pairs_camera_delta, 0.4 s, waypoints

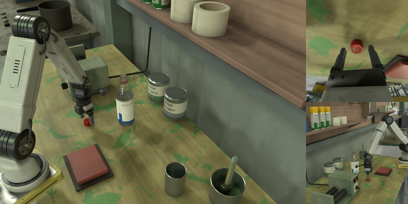R -291 74 1167, -1 80 60, 77 39 -51, 56. Camera 799, 1 -80 -61

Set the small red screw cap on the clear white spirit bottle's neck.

position x=+0 y=+9 z=+8 rotation rx=+0.1 ry=+0.0 rz=+0.0
